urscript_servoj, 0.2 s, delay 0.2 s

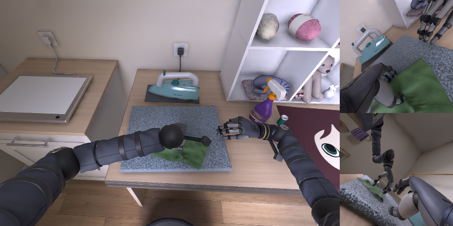R joints 19 34 -15 62 130 -89 -109, 487 -219 809, 15 81 -56, -4 57 82, 39, tips 15 20 124, 24 74 125, 6 74 126, -10 40 66, -21 39 59. L joints 45 16 -77 103 16 -81 69, 467 -50 778, -4 -4 -100, -98 20 3, 48, tips 16 -16 124, 21 -80 125, 4 -78 125, -13 -79 121, -27 -76 109. Torso joints 672. Base. Head 0 50. Camera 127 0 1379, 64 0 -77, 0 -100 0
servoj([0.3306, 0.5885, -0.2585, 1.0804, 2.2692, -1.5588, -1.9001]) # right
rq_move(150) # right
set_thumb([0.015, 0.020, 0.124]) # right
set_index([0.024, 0.074, 0.125]) # right
set_middle([0.006, 0.074, 0.126]) # right
set_ring([-0.010, 0.040, 0.066]) # right
set_little([-0.021, 0.039, 0.059]) # right
servoj([0.7882, 0.2748, -1.3357, 1.7972, 0.2864, -1.4184, 1.1963]) # left
rq_move(128) # left
set_thumb([0.016, -0.016, 0.124]) # left
set_index([0.021, -0.080, 0.125]) # left
set_middle([0.004, -0.078, 0.125]) # left
set_ring([-0.013, -0.079, 0.121]) # left
set_little([-0.027, -0.076, 0.109]) # left
set_torso([0.672])
set_base([0.000, 0.000, 0.0000])
set_head([-0.0001, 0.8743])

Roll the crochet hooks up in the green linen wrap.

servoj([0.7922, 0.2751, -1.3306, 1.8068, 0.2919, -1.4288, 1.1946]) # left
rq_move(168) # left
set_thumb([0.016, -0.029, 0.122]) # left
set_index([0.021, -0.074, 0.125]) # left
set_middle([0.004, -0.076, 0.125]) # left
set_ring([-0.013, -0.077, 0.121]) # left
set_base([0.000, 0.000, -0.0001])
set_head([-0.0001, 0.8721])
